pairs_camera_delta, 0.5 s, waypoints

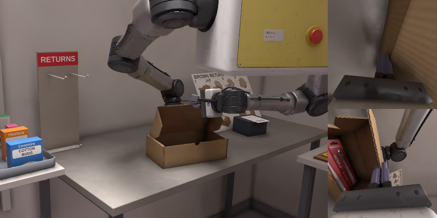R 113 -18 1292, -65 3 76, -7 -100 -2, 2. L 43 92 1441, 6 100 3, 44 0 -90, 0. Base. Camera 496, 4 -97 -23

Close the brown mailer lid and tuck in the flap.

R: position x=-4 y=+43 z=+15 rotation rx=+38.4 ry=-3.1 rz=+18.9 grip=-2 | L: position x=+1 y=+0 z=-1 rotation rx=-0.4 ry=+0.1 rz=-0.4 | base forward=+0 left=+0 turn_left=+0.0
